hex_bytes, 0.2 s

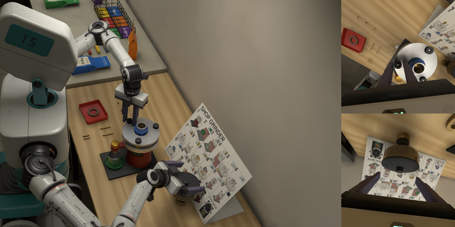R 232 1277 960, 69 53 49, -58 0 81, 128. L -30 1228 1194, 0 100 -1, 90 0 -43, 34. Base. Camera 1434, 8 70 71, 99 -12 0

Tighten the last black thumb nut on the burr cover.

80080080080080080000C800800800800800800FFF800800800
